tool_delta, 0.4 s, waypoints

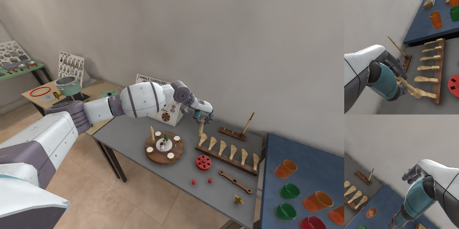R 554 224 296, 0 100 0, 31 0 95, 119, tips 21 -14 152, 30 130 154, 6 130 155. L 171 562 565, 10 99 8, -98 11 -16, 10, tips 22 -42 152, 34 -72 154, 9 -74 154. Base. Head 18 42. Camera 1555, 0 67 74, 100 0 0

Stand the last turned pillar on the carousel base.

R500500500500500500500t500500500 L524659493501504523490t502472489i497512495m499514493 B500500500
